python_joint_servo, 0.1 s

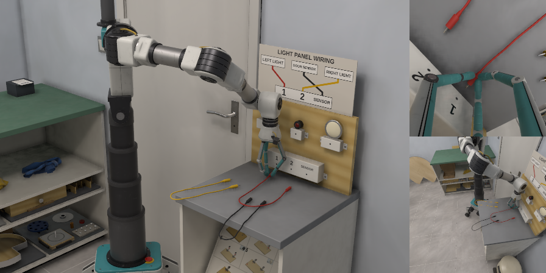R joints 91 43 -124 100 84 -56 -95, 569 -246 25, 2 2 -100, -89 45 -1, 5, tips 0 -13 198, 6 4 197, -5 4 197. Torso joints 495. Base. Camera 101 -2185 927, 10 93 -35, 99 -11 0
arm.servo_j([1.596, 0.756, -2.169, 1.746, 1.463, -0.973, -1.652])
arm.gripper.move(0.005)
arm.move_thumb(0.000, -0.013, 0.198)
arm.move_index(0.006, 0.004, 0.197)
arm.move_middle(-0.005, 0.004, 0.197)
torso.move(0.495)
base.move(0.000, 0.000, 0.000)

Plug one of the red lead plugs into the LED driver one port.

arm.servo_j([1.647, 0.873, -2.179, 1.875, 1.408, -0.950, -1.500])
arm.gripper.move(0.000)
arm.move_thumb(0.000, -0.001, 0.194)
arm.move_index(0.002, -0.005, 0.194)
arm.move_middle(-0.003, -0.005, 0.195)
